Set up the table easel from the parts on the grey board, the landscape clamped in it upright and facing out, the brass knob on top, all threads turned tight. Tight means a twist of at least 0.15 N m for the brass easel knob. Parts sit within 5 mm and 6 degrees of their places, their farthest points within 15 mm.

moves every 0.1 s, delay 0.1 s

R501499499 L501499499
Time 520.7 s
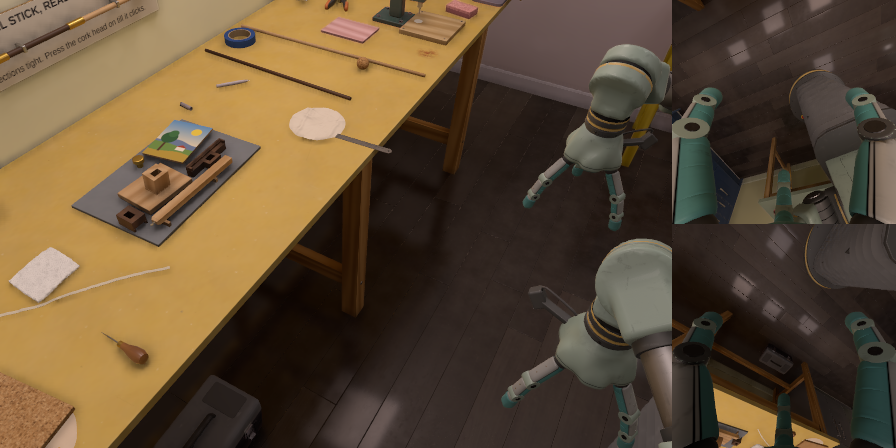C546 R602664424500600500461500408142t500418647i571541647m429541647e664635441 L574670334500600500539500592142t500582647i571459647m429459647e585632268

R501497499 L501497499
R501492499e497493499 L501492499e499494502
R501484499e497486499 L501484499e499486502
R501475499e497477499 L501475499e500477502
R502467499e497471497 L501468499e501471503
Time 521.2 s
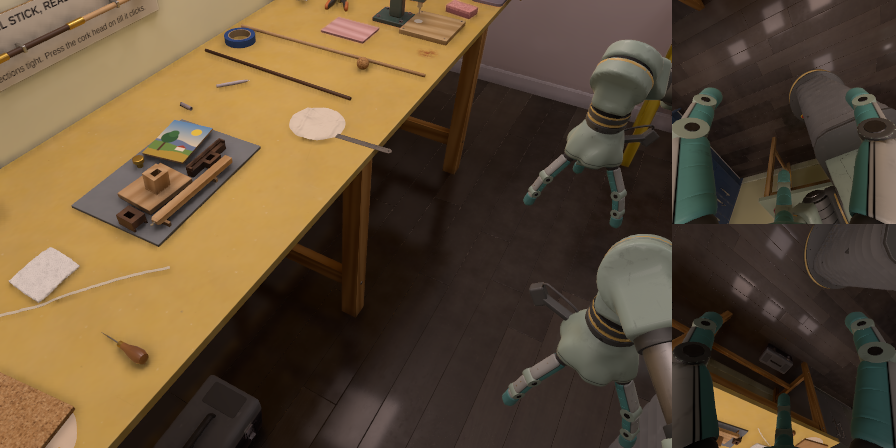C546 R602662424500600500461500408142t500418647i571541647m429541647e664633440 L574667334500600500539500592142t500582647i571459647m429459647e585631268

R502465499e498469496 L501466499e501469503
R501467499e497469497 L502467499e500470503
R501468499e497470498 L502468499e500471502
R500470499e497471499 L501469499e499472502
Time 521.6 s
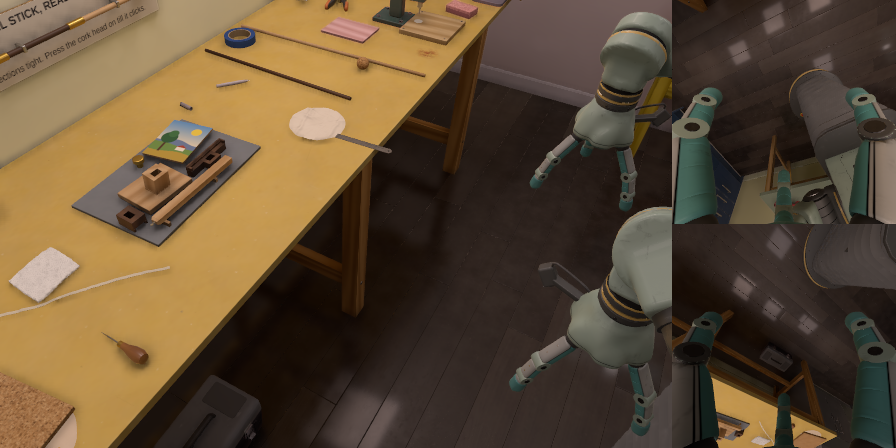C546 R602652424500600500461500408142t500418647i571541647m429541647e664624440 L575657334500600500539500592142t500582647i571459647m429459647e586621268

R501470499e497472499 L501470499e499472502
R501471499e497473500 L501472499e499473502
R501471499e497473499 L501472499e499473502
R501472499e497473500 L501472499e499473502
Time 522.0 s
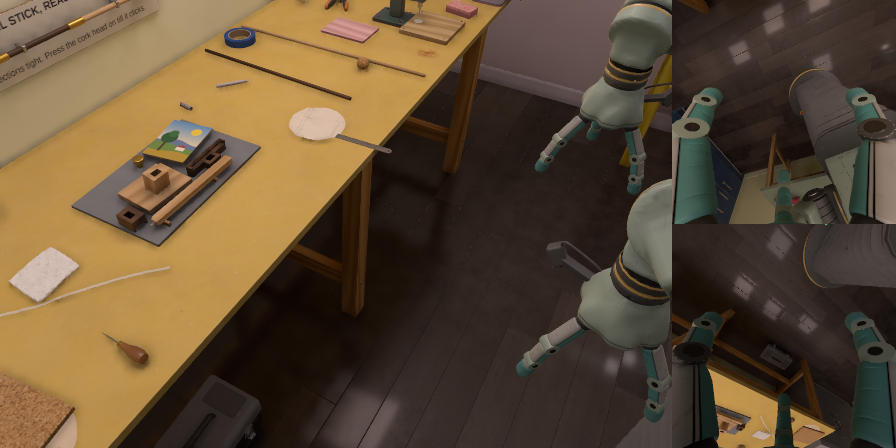C546 R602643424500600500461500408142t500418647i571541647m429541647e664615440 L575648334500600500539500592142t500582647i571459647m429459647e586612268

R501470499e497472499 L501470499e499472502
R501472498e497473500 L501472499e498473501
R501477498e497477503 L501477499e495477501
R501485499e497485503 L501485499e495485501
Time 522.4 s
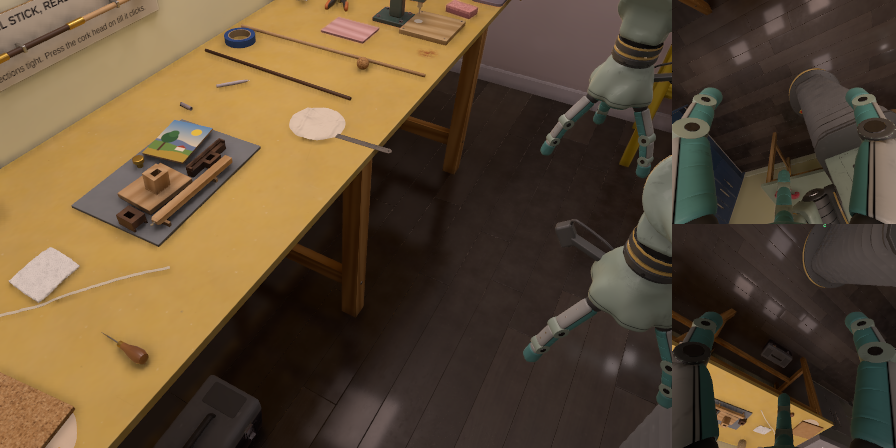C546 R602634424500600500461500408142t500418647i571541647m429541647e664606440 L574639334500600500539500592142t500582647i571459647m429459647e586604268

hold
hold
hold
hold
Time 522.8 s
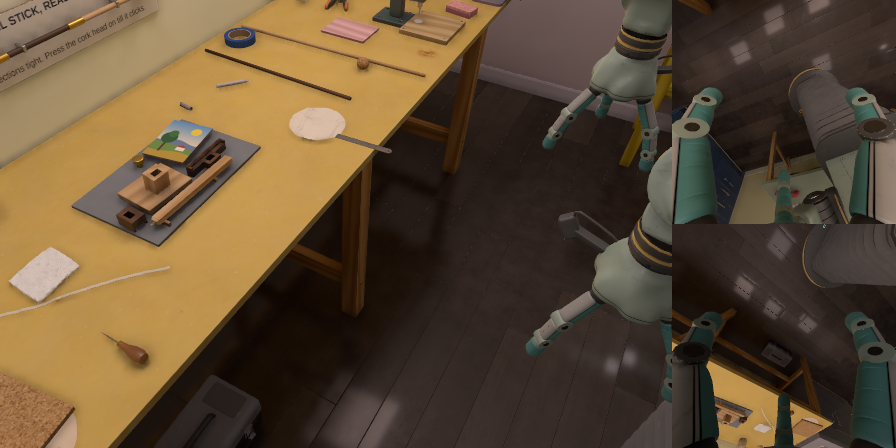C546 R602632424500600500461500408142t500418647i571541647m429541647e664602441 L574637334500600500539500592142t500582647i571459647m429459647e585600268

hold
hold
B502497503
B504492507
R501499500 B507486511
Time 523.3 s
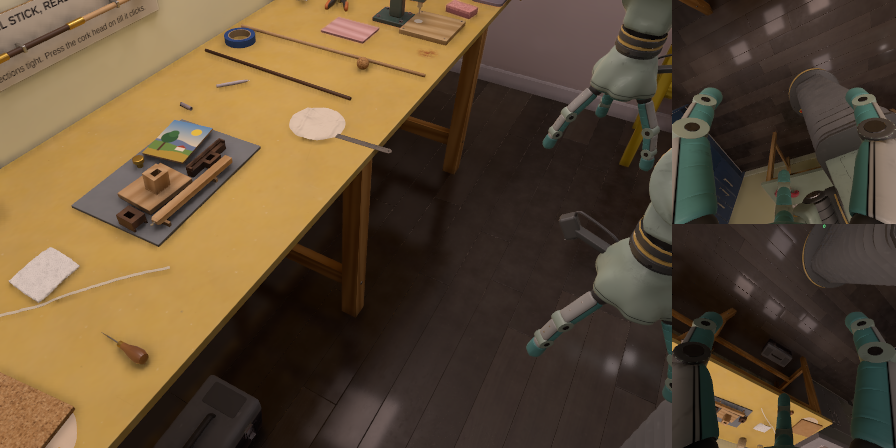C546 R601631424500600500462500408142t500418647i571541647m429541647e663602441 L574637333500600500538500592142t500582647i571459647m429459647e585600268

B509481515
B511477519
B514473523
B516468526
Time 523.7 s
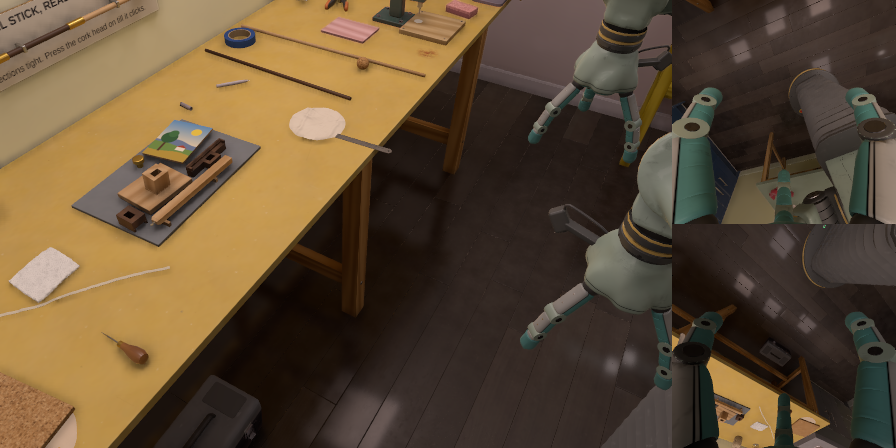C546 R596632429500600500466500406142t500418647i571541647m429541647e658602448 L573637338500600500534500594142t500582647i571459647m429459647e587600272

B518464530
B520460533
B523456537
B525452540
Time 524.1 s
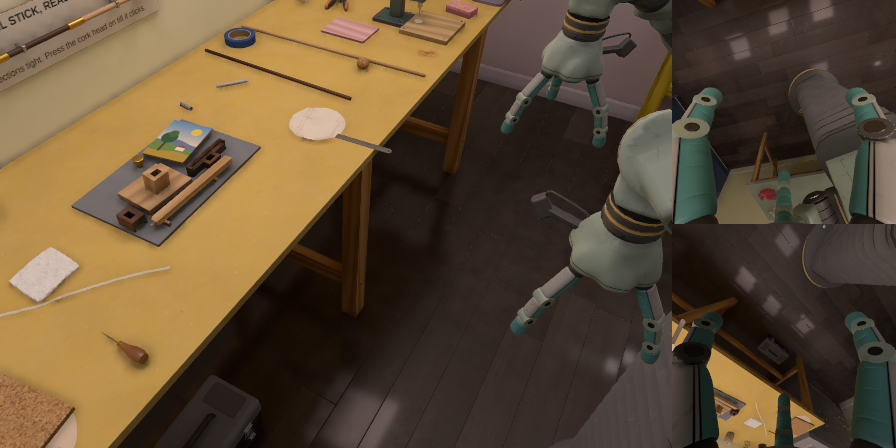C546 R585631437500600500475500403142t500418647i571541647m429541647e645602462 L571637345500600500525500597142t500582647i571459647m429459647e590600280

B527449543
B529446545
B530443547
B532441549
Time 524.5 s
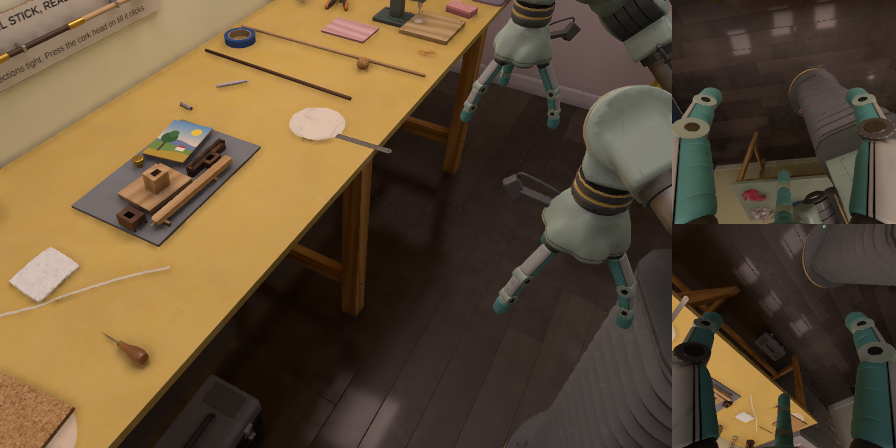C546 R568631449500600500488500401142t500418647i571541647m429541647e626602479 L566637355500600500512500599142t500582647i571459647m429459647e593600292

B533439552
B534437554
B535435555
B536434555
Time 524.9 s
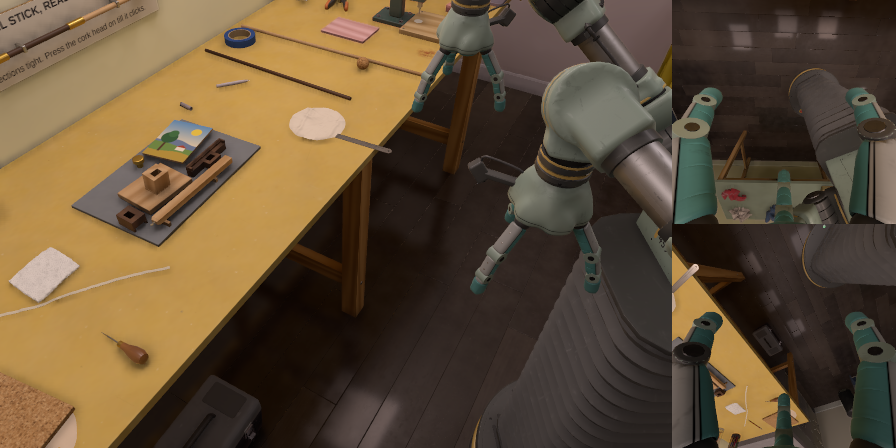C546 R546631458500600500503500400142t500418647i571541647m429541647e599602497 L558637365500600500497500600142t500582647i571459647m429459647e595600307

B536434556
B536433556
B537433557
B537433557
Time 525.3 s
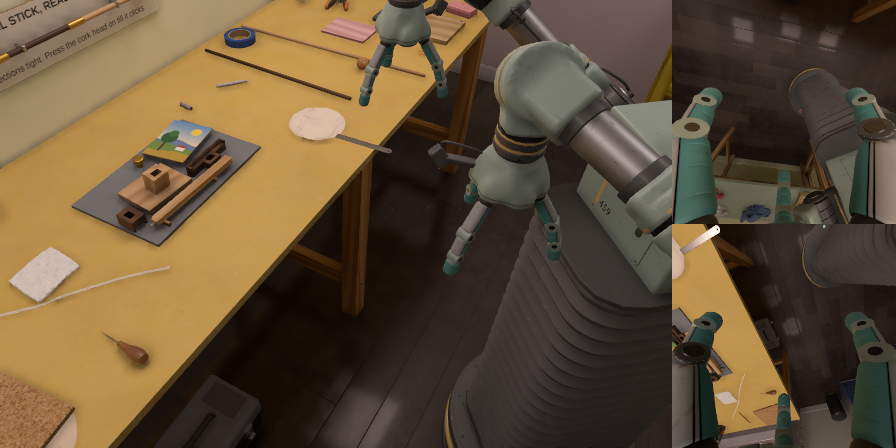C546 R521632465500600500519500402142t500418647i571541647m429541647e567602512 L549637375500600500480500598142t500582647i571459647m429459647e595600324

B536433556
B535434555
B535436555
B534437553
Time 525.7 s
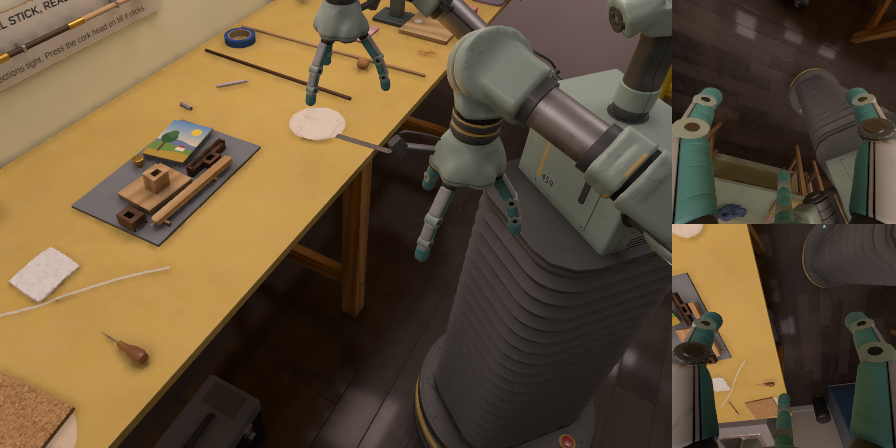C546 R496632468500600500535500406142t500418647i571541647m429541647e533602521 L537637384500600500464500593142t500582647i571459647m429459647e591600341

B533438551
B532441550
B530444548
B528446545
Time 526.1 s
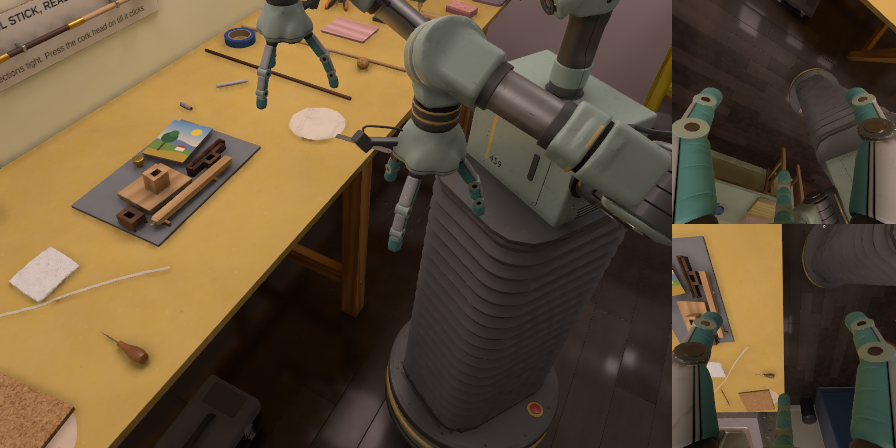C546 R472632466500600500549500413142t500418647i571541647m429541647e500602525 L526637389500600500451500587142t500582647i571459647m429459647e586600355

B527449542
B525453540
B523457537
B521460533
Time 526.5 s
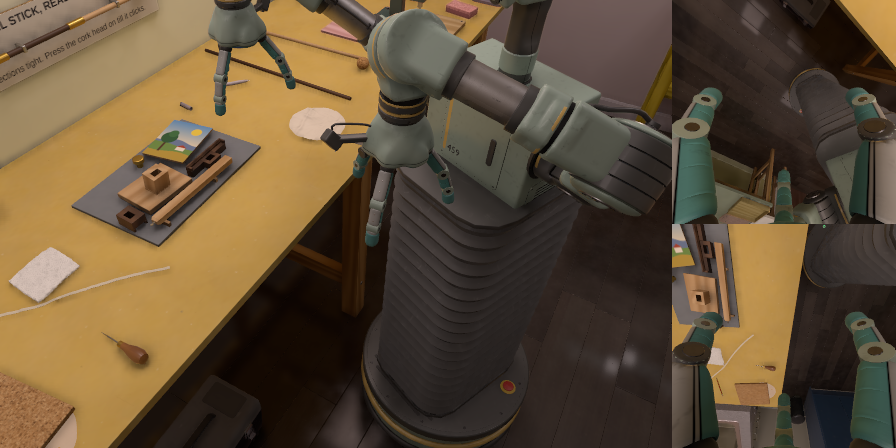C546 R453632462500600500560500420142t500418647i571541647m429541647e473602524 L516637393500600500440500580142t500582647i571459647m429459647e580600366

B518464529
B516468526
B514473523
B511477519
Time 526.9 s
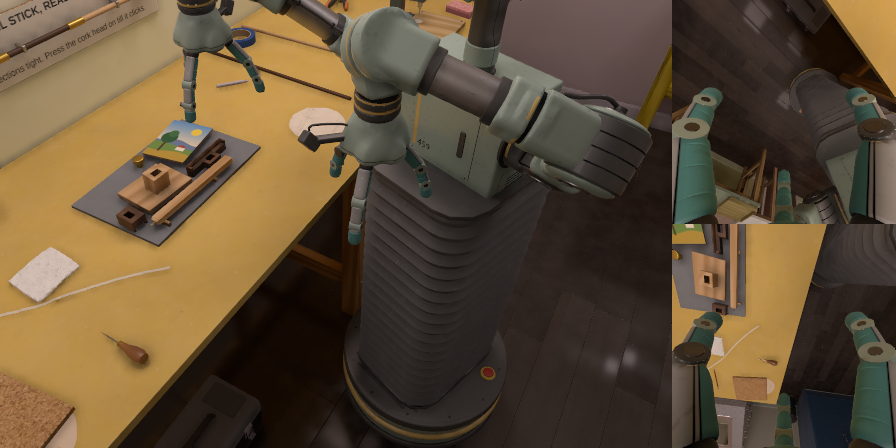C546 R440632458500600500566500425142t500418647i571541647m429541647e454602521 L509637394500600500434500575142t500582647i571459647m429459647e574600374

B509482515
B506487511
B504492507
hold
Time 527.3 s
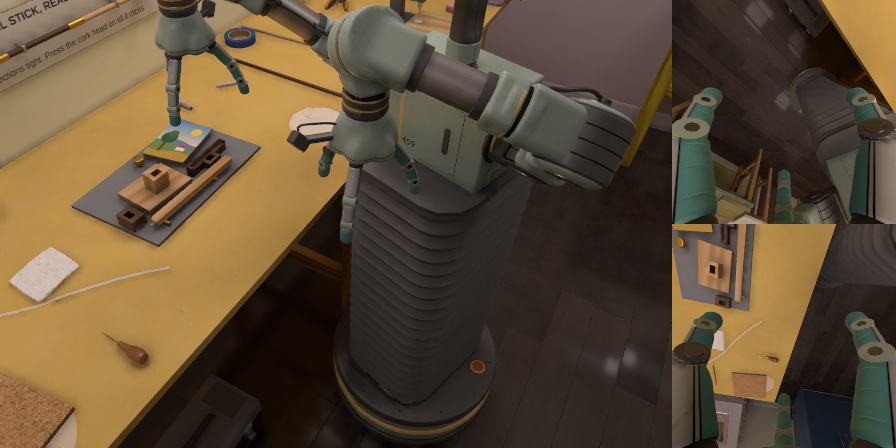C546 R434632456500600500569500428142t500418647i571541647m429541647e445602519 L506637395500600500431500572142t500582647i571459647m429459647e572600378

hold
hold
R496506506500494500500t500508500i493496500m507496500 Lt500492500i493504500m507504500
R488514512500487500500t500512500i490494500m510494500 Lt500488500i489506500m511506500
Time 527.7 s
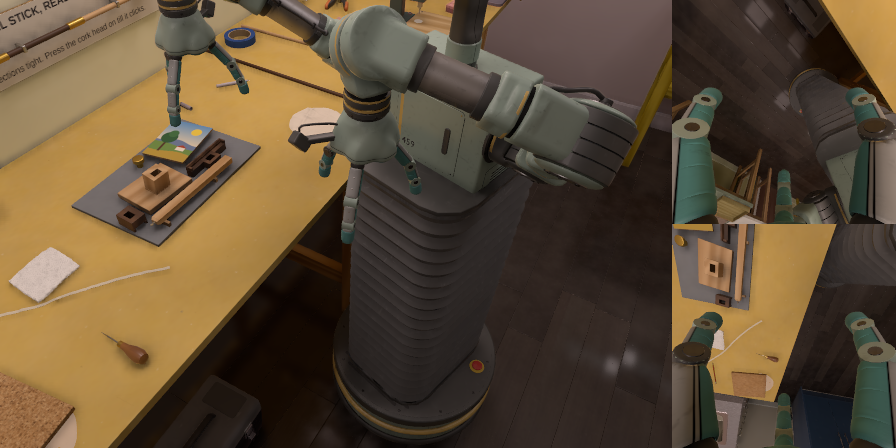C546 R435631456500600500569500428142t500418647i571541647m429541647e444602519 L507637394500600500431500572142t500582647i571459647m429459647e571600378

R478525520501476501500t500511500i490494500m510494500 Lt500489500i490506500m510506500
R472532526501466501500t500508499i491495499m509495499 Lt500491500i491505500m509505500
R469535529501458501500t500506500i491495500m509495500 Lt500494500i490506500m510506500
R470536529501453501500t500505500i491495500m509495500 Lt500495500i490506500m510506500
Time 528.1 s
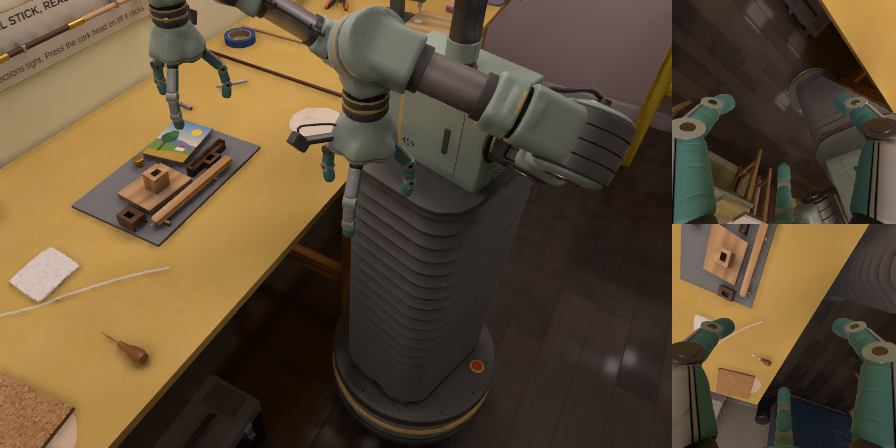C546 R428639461500600501585501448117t500432647i557533647m443533647e441606524 L506637394500600500431500572118t500567647i558467647m442467647e571600378

R471534528502450502500t500506500i490494500m510494500 Lt500495500i491505500m509505500
R473533527502449502500t500507500i496498500m504498500 Lt500493500i490506500m510506500
R474531525503448501500t500508500i496498500m504498500 Lt500492500i490506500m510506500
R475530524503448501500t500508500i497499500m503499500 Lt500492500i490506500m510506500
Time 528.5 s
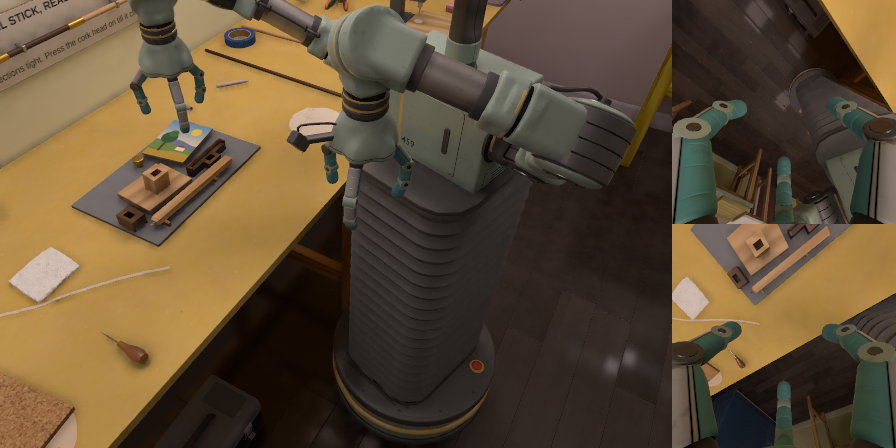C546 R418650470498600502600502498099t500440647i548528647m452528647e438612533 L506637395500600500431500572095t500560647i546473647m454473647e571600378

R475529523503448501500t500504500i489493499m511493499 Lt500492500i490506500m510506500
R476528523503448501500t500499500i499499500m501499500 Lt500492500i490506500m510506500
R477528523504448500500t500502500i501500500m499500500 Lt500492500i489506500m511506500
R478527523504448500500t500502500 Lt500489500i489506500m511506500
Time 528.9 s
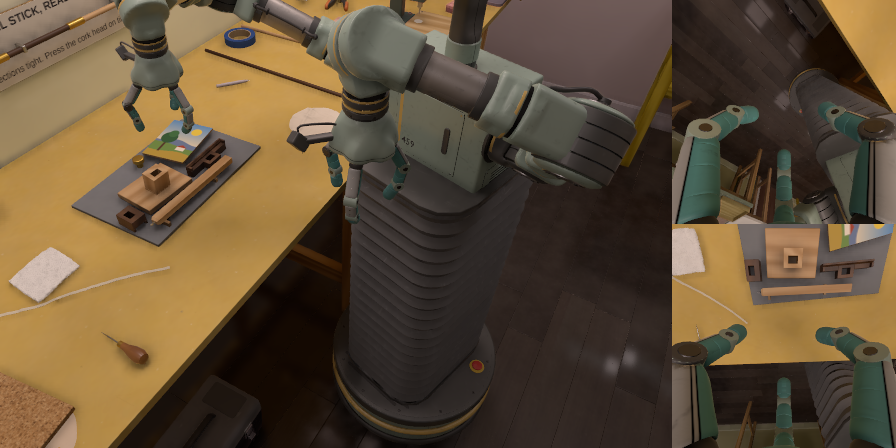C546 R410660477496600503586502551087t500444647i543525647m457525647e436616540 L506637395500600500431500572070t500550647i534480647m466480647e571600378

R478527522504448500500 Lt500488500i489506500m511506500
R477527522504448500500 Lt500488500i489507500m511507500
R477528522504448500500 Lt500487500i495503500m505503500
R477528522505448500500 Lt500487499i494503499m506503499
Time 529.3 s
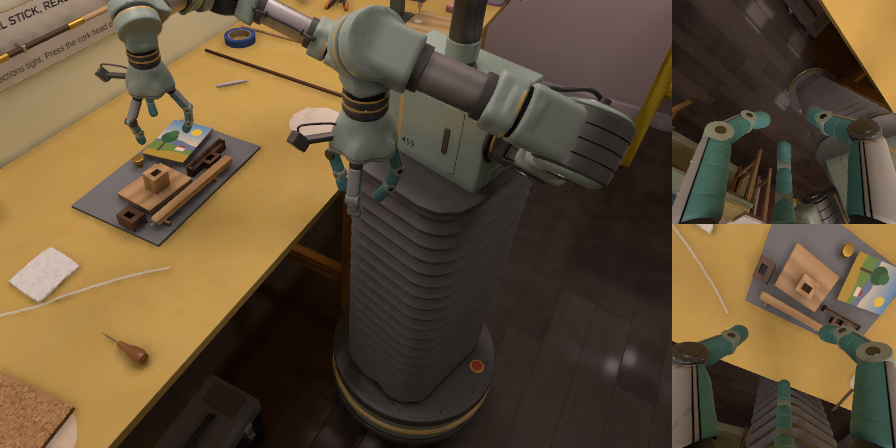C546 R402668484494600504546499589089t500447647i545526647m455526647e435620544 L506637395500600500431500572041t500536647i522488647m478488647e571600378

R477529522505448500500 Lt500487499
R476530523505448500500 Lt500496499i493504498m507504498
R476532524505448499500 Lt500488495i481511491m519511491
R475533524506448499500 Lt500498500i499501500m501501500
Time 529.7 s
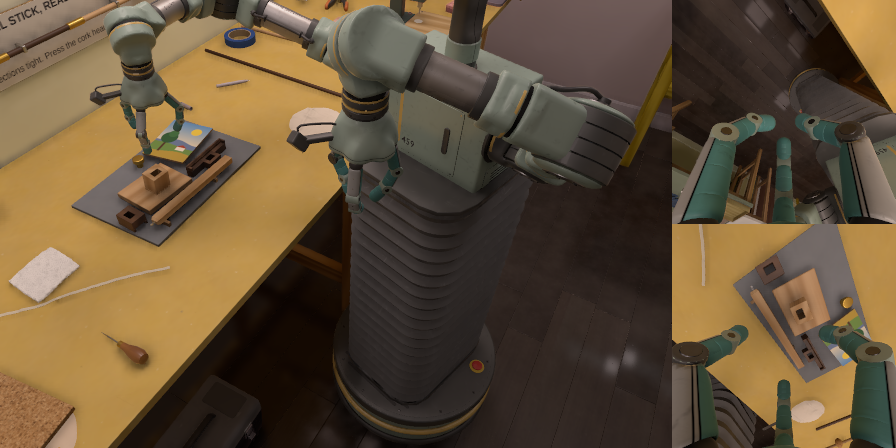C546 R395678491492599505493494600090t500447647i545526647m455526647e435624549 L506637395500600500431500572024t500524646i516491646m484491646e571600378

R474537525506448499500e494523507 Lt500490497i491505495m509505495
R473540525506449499500e494525506 Lt500503503i510495504m490495504
R476544523506453499500 Lt500502502
R481545519506459499500
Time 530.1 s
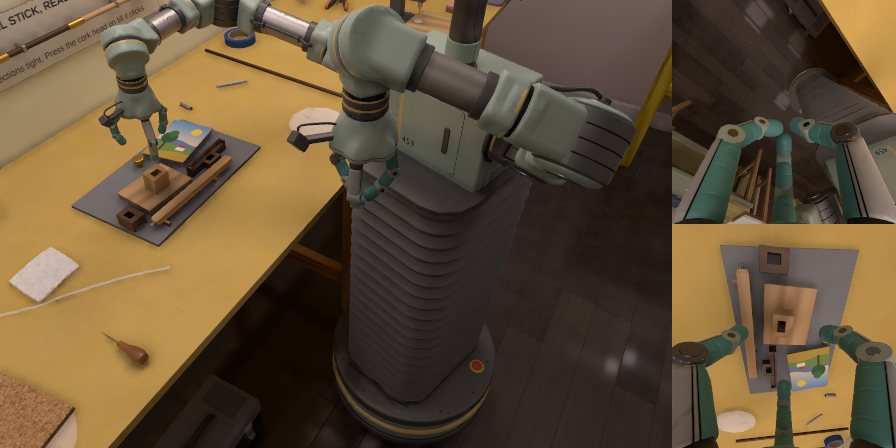C546 R386690498490599507442489581090t500447647i545526647m455526647e433630552 L506637395500600500431500572013t500518645i511494644m489494644e571600378

R488541513504470499500
R495534507503480500500 Li501499501m499499501
R499522503501489500500
R501512501
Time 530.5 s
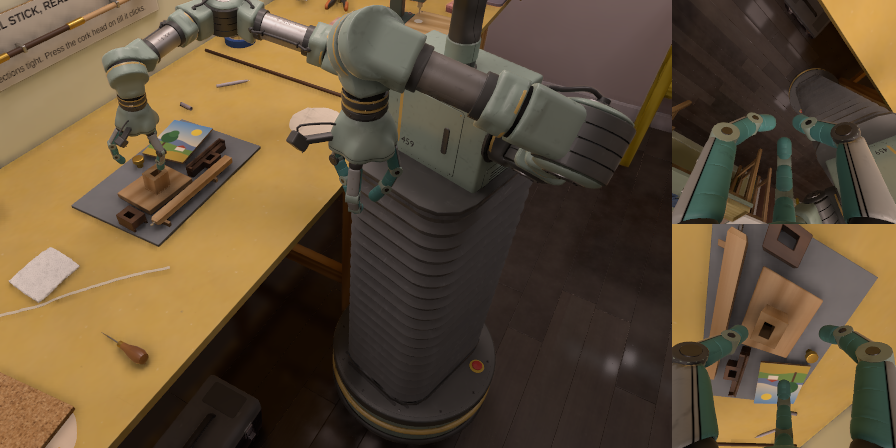C546 R381703502489599508419486557090t500447647i546526647m455526647e432637553 L506637395500600500431500572024t500520647i517490646m483490646e571600378

hold
R502500500
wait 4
R503497500 L503498500
R503496500
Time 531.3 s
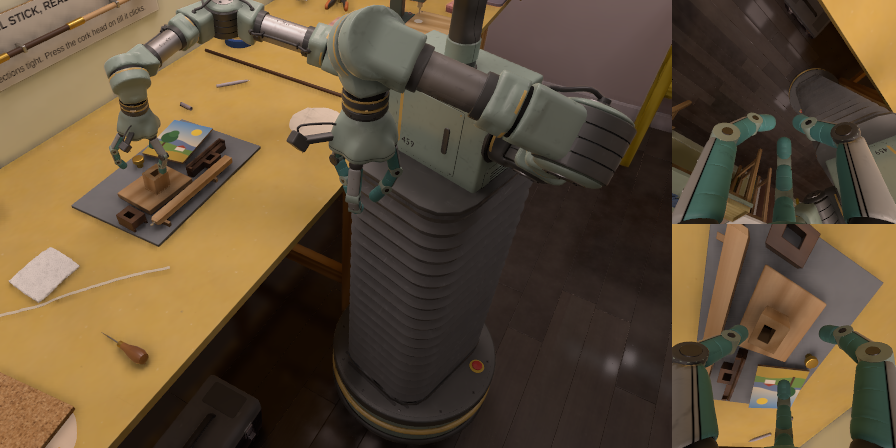C546 R381705502488599507418486555090t500447647i546526647m455526647e432638553 L506637395500600500431500572024t500520647i517490647m483490647e571600378

hold
L503499500
hold
hold
Rt500499500i495497500m505497500
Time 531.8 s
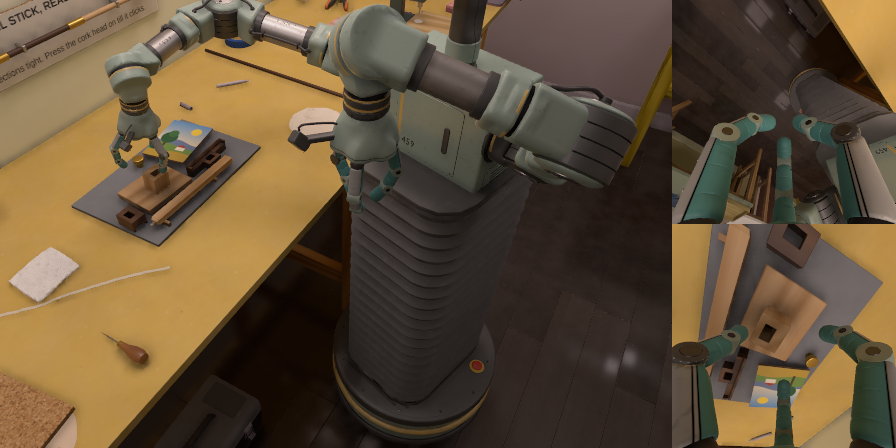C546 R382705502488599507418486555090t500447647i546526647m455526647e432638554 L506636395500600500431500572024t500520647i517490647m483490647e571600378

Ri485491500m515491500
Ri485491500m515491500
Ri486492500m514492500
Ri491495500m509495500
hold
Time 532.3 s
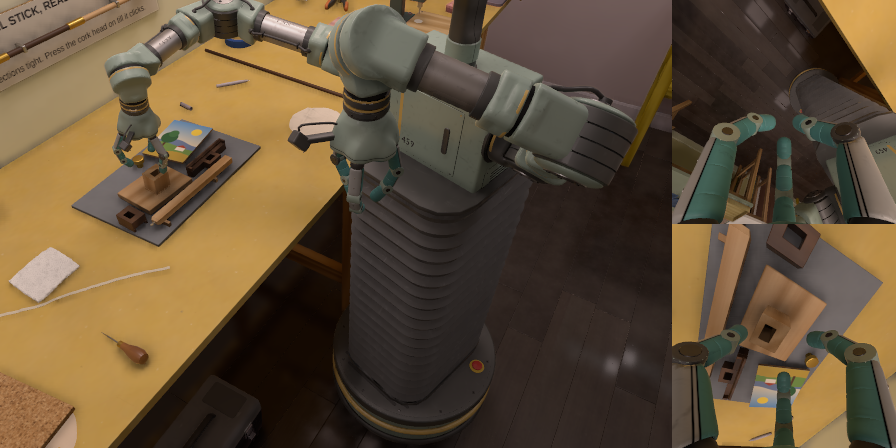C546 R382705502488599507418486555068t500446647i531518647m469518647e432638554 L506637395500600500431500572024t500520647i517490647m483490647e571600378

hold
Rm501500500
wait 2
R502512500
R502525500
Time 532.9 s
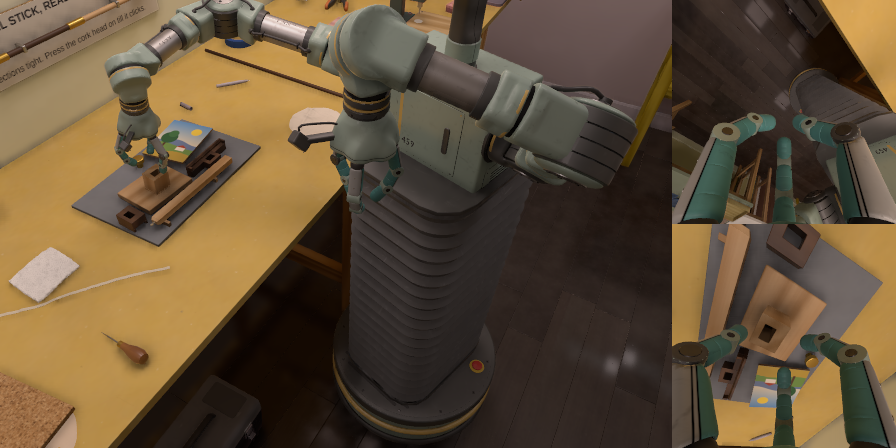C546 R382705502488599507418486555060t500446647i526515647m474515647e432638554 L506637395500600500431500572024t500520647i517490647m483490647e571600378

R502532500
R501528500
R501519500
R502512500
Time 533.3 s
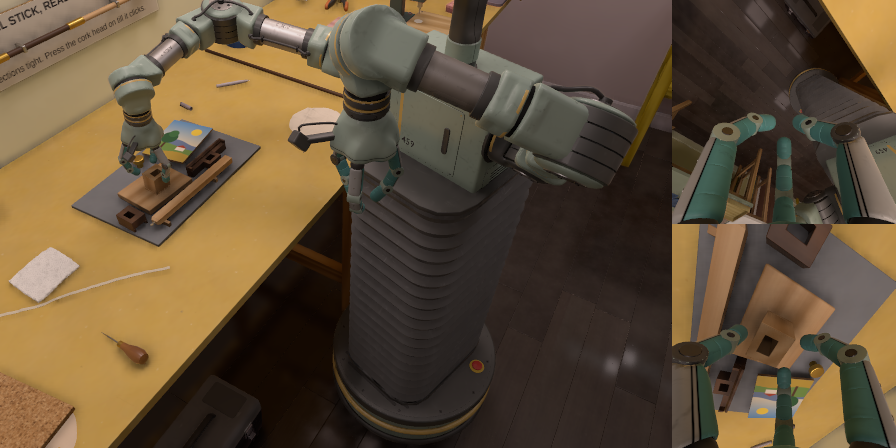C546 R382713502489599508418486555060t500446647i526515647m474515647e431642553 L506637395500600500431500572024t500520647i517490647m483490647e571600378

R502506500
hold
hold
hold
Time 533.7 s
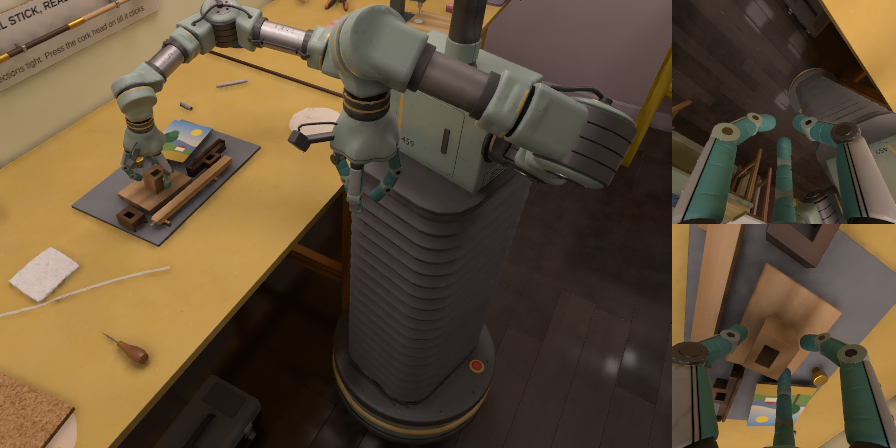C546 R382717502489599507418486555060t500446647i526515647m474515647e431643553 L506637395500600500431500572024t500520647i517490647m483490647e571600378

Rt500511500i491495500m509495500
Rt500524500i490495501m510494501
Ri490494501m510494501
Rt500516499i491495499m509495499
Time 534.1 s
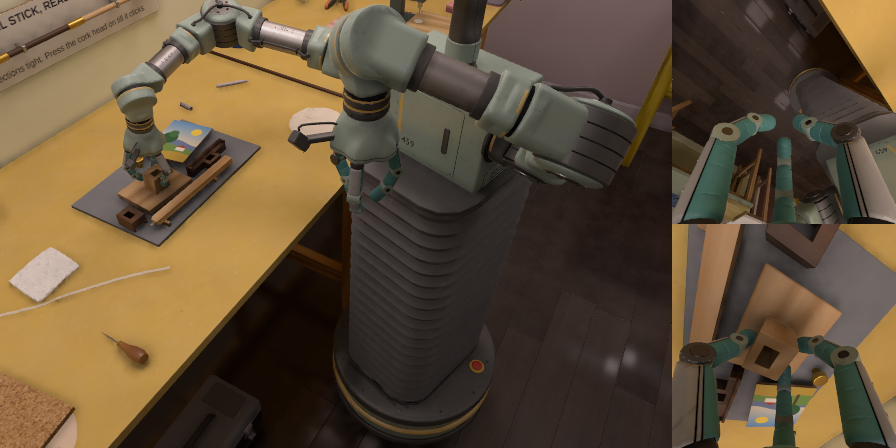C546 R382717502489599507418487555042t500458648i519512648m481512648e431643553 L506637395500600500431500572024t500520647i517490647m483490647e571600378

Rt500523496i488491497m512491497
Rt500525494i487489495m513489495
Rt500524495i489489496m510489496
Ri491488496m508488496
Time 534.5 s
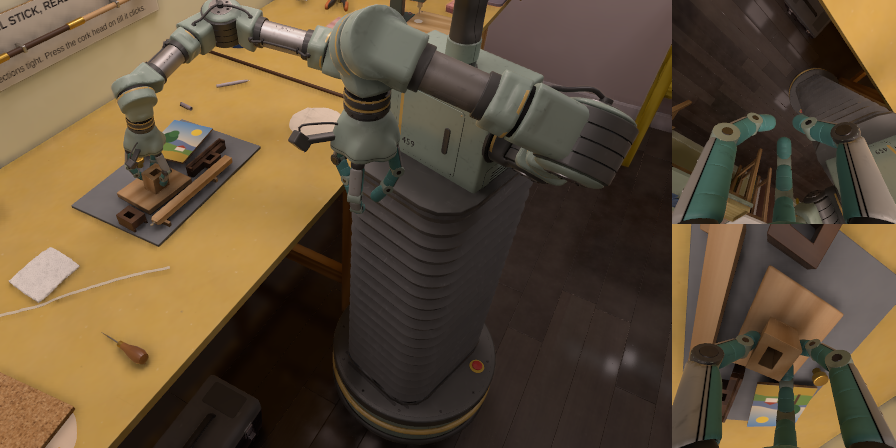C546 R382716502489599507417486555037t500462649i516513650m484513650e431643553 L506637395500600500431500572024t500520647i517490647m483490647e571600378

Ri493487496m507488496
Rt500522494
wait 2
R502492501
R502484500
R502471500
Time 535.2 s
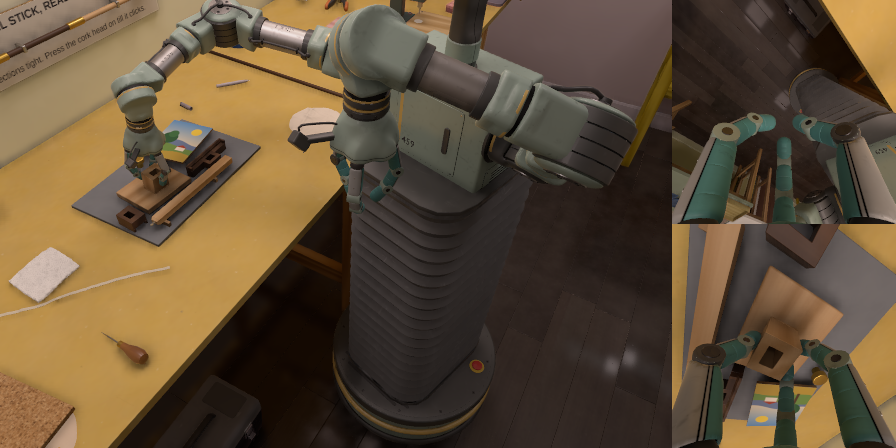C546 R382716502489599507418486555037t500462649i516513650m484514650e431643553 L506637395500600500431500572024t500520647i517490647m483490647e571600378

R502460499
R503463499
R503472499
hold
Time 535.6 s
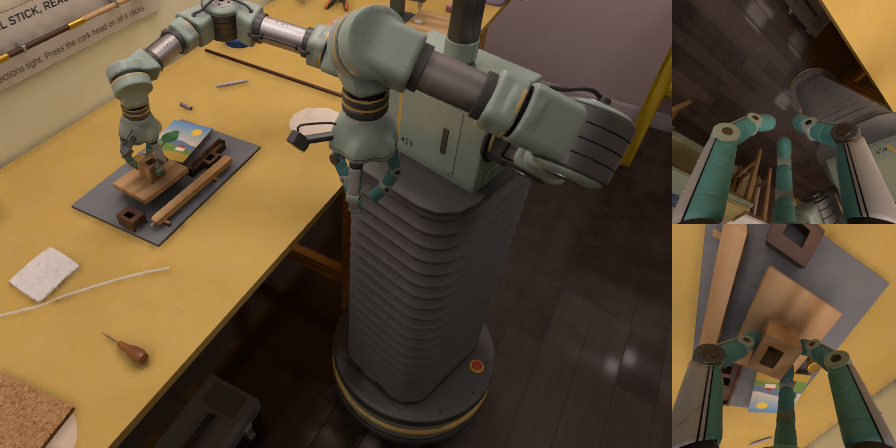C546 R382707502488599507418486555037t500462649i516514650m484514650e432640554 L506636395500600500431500572024t500520647i517490647m483490647e572600378

hold
hold
R502496500
R504495500
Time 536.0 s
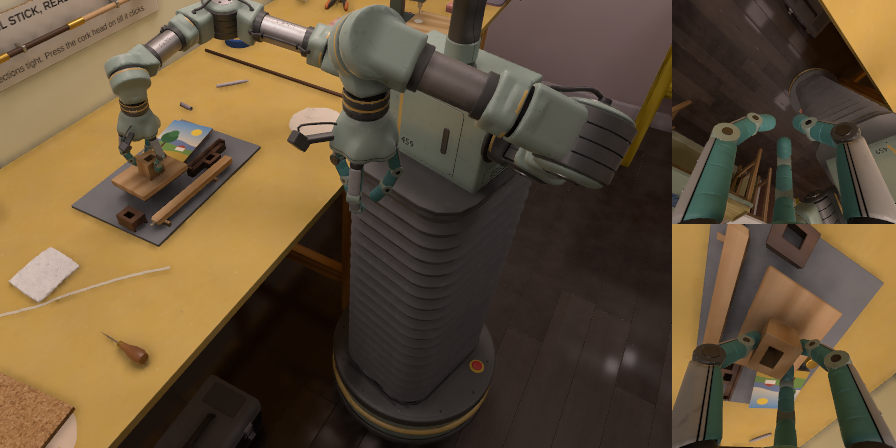C546 R381705502489599507418486555037t500462649i516514650m484514650e432638554 L506637395500600500431500572024t500520647i517490647m483490647e572600378

R508489497500501500500
R514483494500502500500
R527481486501504501500
R540483478501507501500
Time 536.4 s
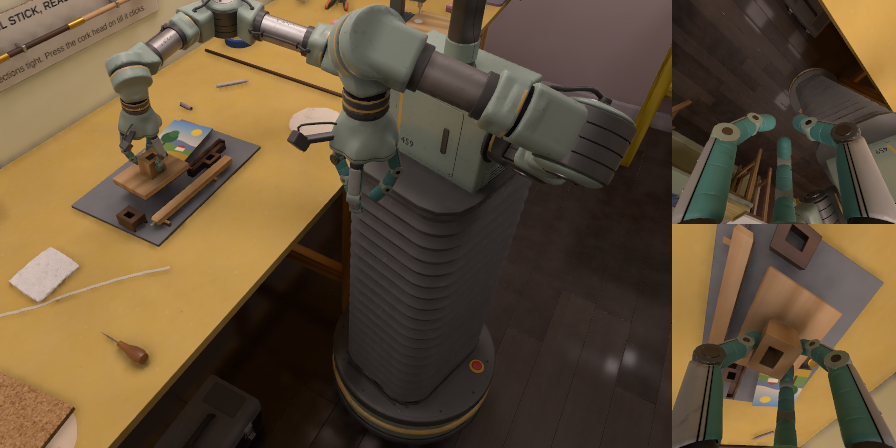C546 R383703501489599507418487556037t500462649i516514650m484514650e432638554 L506637395500600500431500572024t500520647i517490647m483490647e572600378

R553487471501510501500
R560490467500513500500
R564492466500515500500
R566494465500516500500
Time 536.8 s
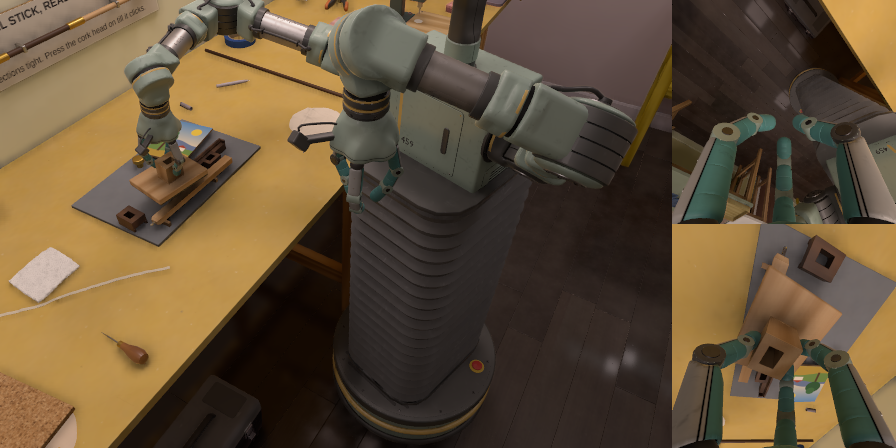C546 R398700493489599509425485564037t500462649i516514650m484514650e432635553 L506637395500600500431500572024t500520647i517490647m483490647e572600378

R567497465500517500500
R566501465500517501500
R566505465500517501500e493495462
R564509466500516501500
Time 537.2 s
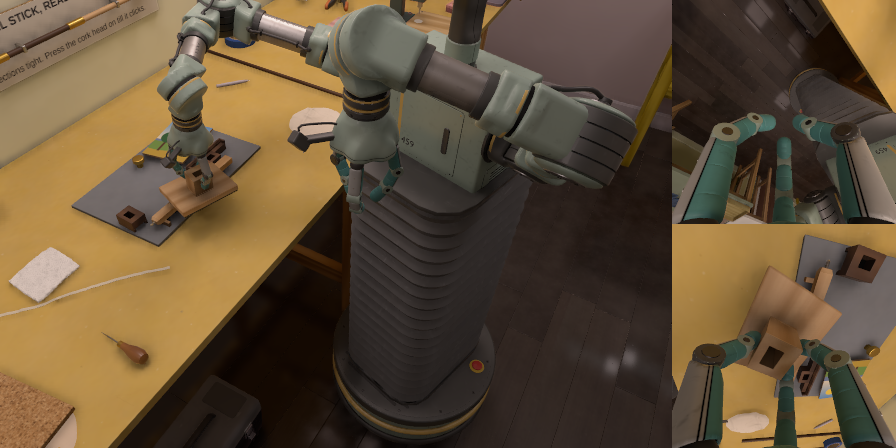C546 R418701482490599511437485576037t500462649i516514650m484514650e431634546 L506637395500600500431500572024t500520647i517490647m483490647e572600378

R556517471500514500500
R545525477500511500500
R529530486500508500500
R516529493
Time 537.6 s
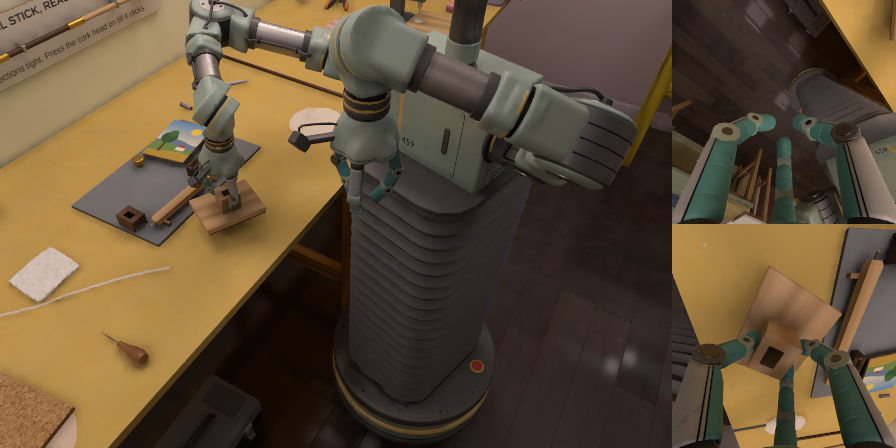C546 R435707473491599513449484584037t500462649i516514650m484514650e429634535 L506637394500600500431500572024t500520647i517490647m483490647e571600378

R507520498
hold
R502501500
hold
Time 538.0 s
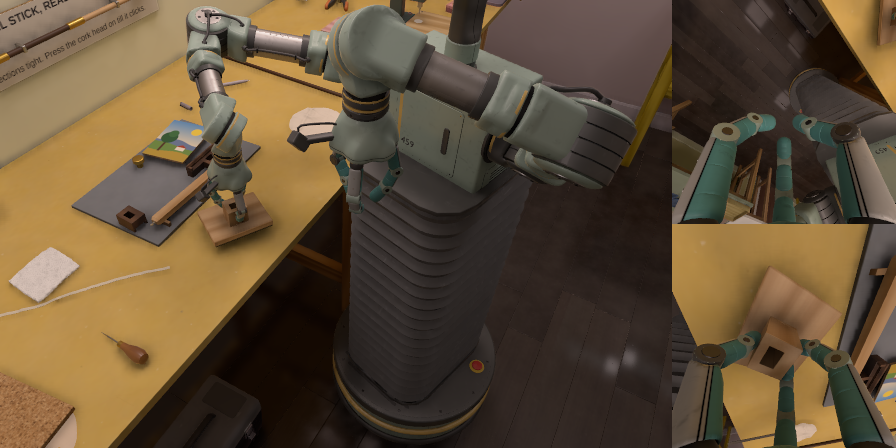C546 R437714472491599513451484586037t500462649i516514650m484514650e427639531 L506637395500600500431500572024t500520647i517490647m483490647e571599378

hold
R502500499
R501504499
R501506500
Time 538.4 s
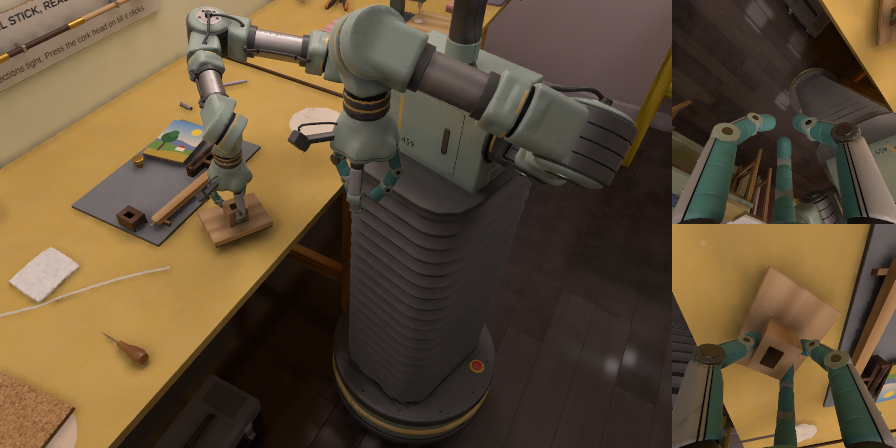C546 R437715472491599513451484586037t500462649i516514650m484514650e427639531 L506636395500600500431500572024t500520647i517490647m483490647e571599378

R501506500
R502504500
R502503500500500501500
R502501500
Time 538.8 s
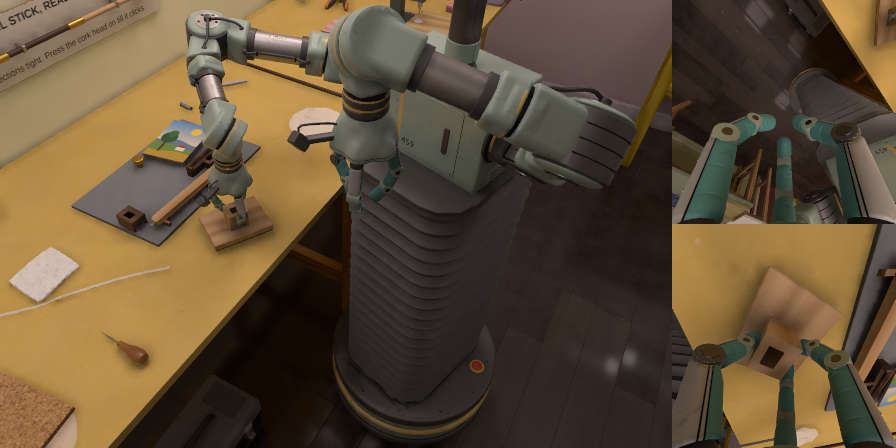C546 R437718472491599513451484586037t500462649i516514650m484514650e427641530 L506637395500600500431500572024t500520647i517490647m483490647e571599378

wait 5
R502498500
hold
hold
Rt500499499i508504500m492504500
Rt500472498i511507500m489506500
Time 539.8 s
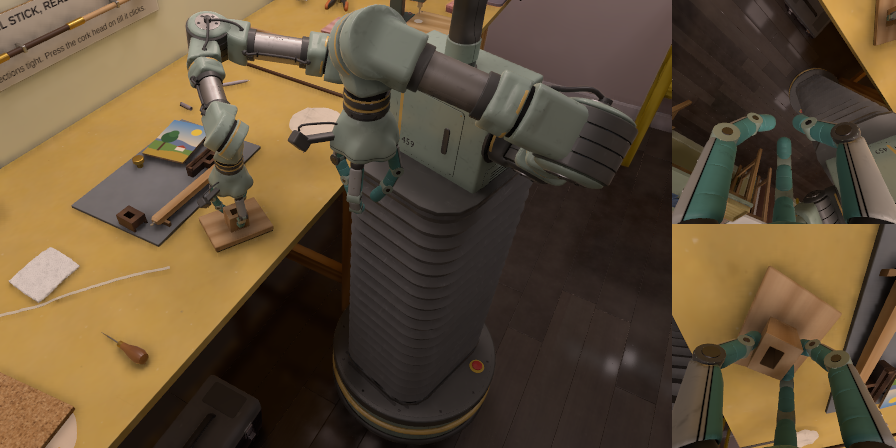C546 R437719472491599513451484586038t500463649i516514650m484514650e427642530 L506637395500600500431500572024t500520647i517490647m483490647e571599378

Rt500468498i511506499m489506499
Rt500469497i512506500m488506500
R501501501t500494498i505500499m495501499
Rt500508499i502498498m498498498
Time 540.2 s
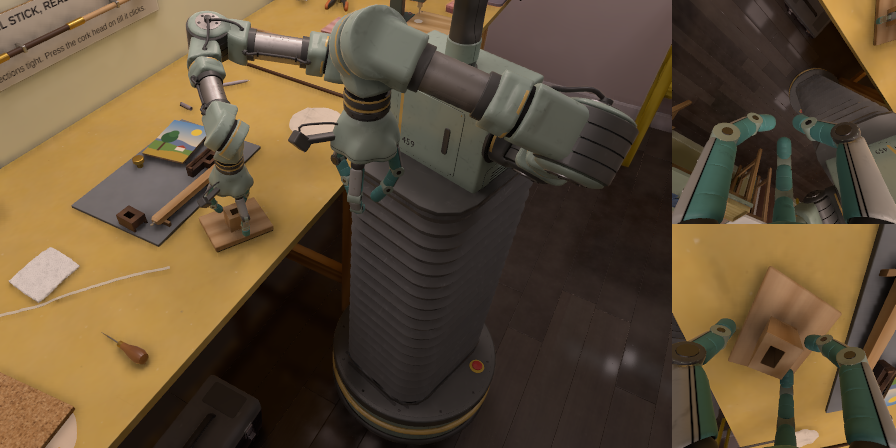C546 R437718472491599513451484586078t500430647i529521650m471521650e427642530 L506637395500600500431500572024t500520647i517490647m483490647e571600378

Rt500513500i499497498m501496498
R501499500t500509500i500498498m500497498
hold
hold
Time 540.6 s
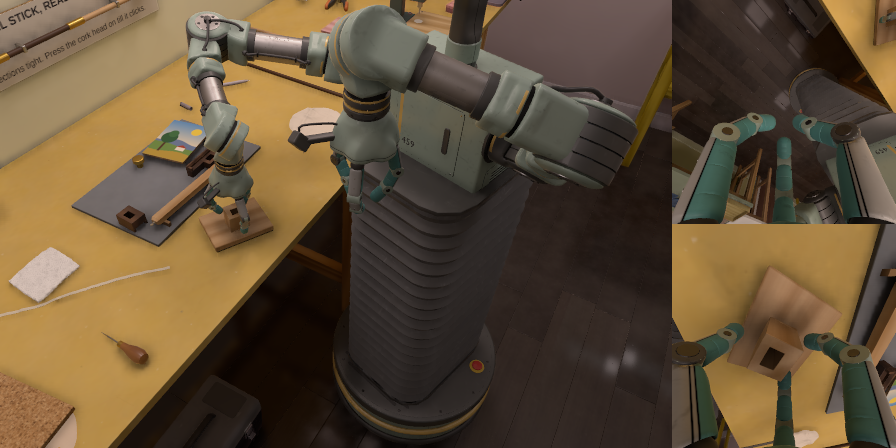C546 R437719472491599513451484586067t500443647i529517647m471517647e427642530 L506637395500600500431500572024t500520647i517490647m483490647e571600378

R502488499t500509500i501500499m499501499 L498506508501500501500
R502477499t500513500 L492514515502500503500
R498463502499497499500t500512500m499501500 L485525526504499505500
R492455508499493498500t500512500i501500500 L480534534506499507500
R478460523498488496500t500503499i497498499m503498499 L476540542508499509500
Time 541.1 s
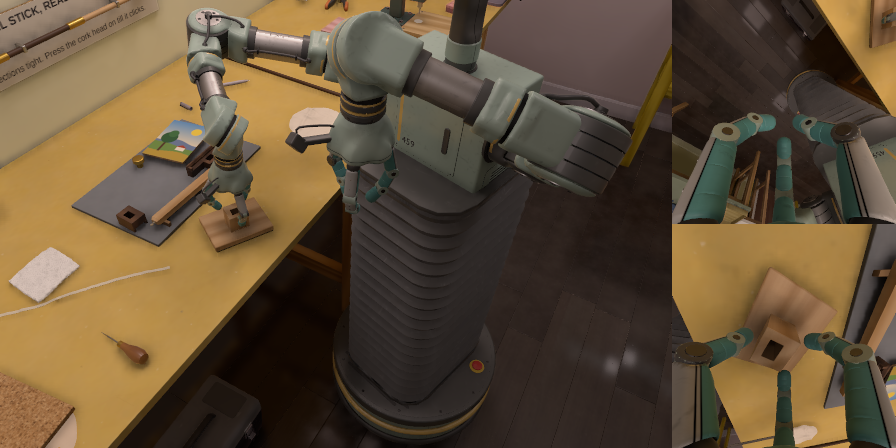C546 R437714471491599513451484586060t500454647i530517647m470517646e427639531 L504640398498600501431498572024t500520647i517490647m483490647e569602377

R466471537497483495500t500512497i484490494m517490494 L473544546510499510500
R457484548496480494500t500505500i501500500m499500500 L471546548511499512500
R452491553495478494500t500511498i492495497m508495497 L471548549513498513500
R450496555495477495500t500500502i509506503m491505503 L471548549514498515500
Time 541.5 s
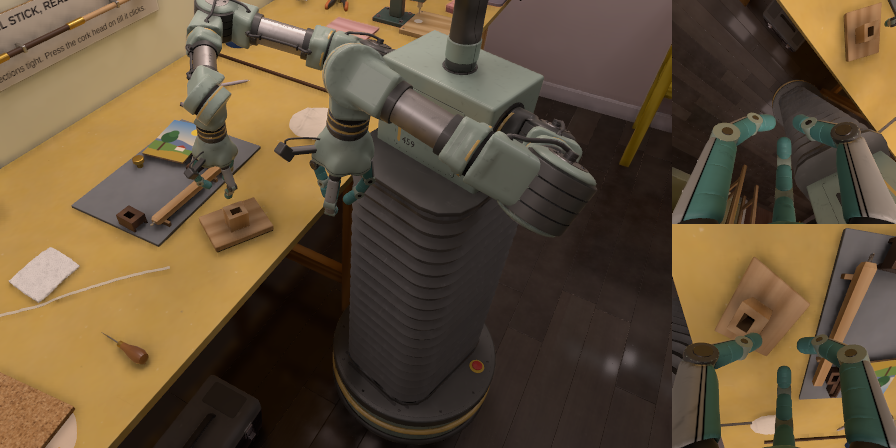C546 R428704480494599509438489577040t500465645i521512644m479512644e430635545 L495653411488599510431485571024t500520647i517490647m483490647e561615372

R451500554495477495500 L472548549515498516500
R459511546496479496500t500496501 L472548548515498516500
R469524536496482497500 L472548548516498516500
R481531522497487499500 L472548548516498516500
